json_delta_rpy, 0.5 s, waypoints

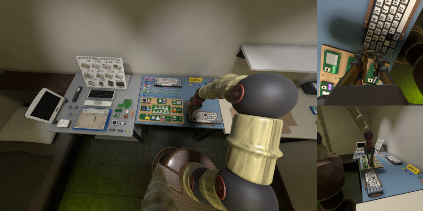R 475 150 86, 0 1 -100, -72 -69 -1, 14. Base. Camera 32 222 916, 40 21 -89, 46 -89 0

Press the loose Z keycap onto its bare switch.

{"arm": {"position": {"x": -16.1, "y": -63.6, "z": -18.9}, "rotation": {"roll": -0.6, "pitch": 0.0, "yaw": -18.4}, "grip": 0.07}, "base": {"forward": 0.1, "left": 0.0, "turn_left": 0.0}}
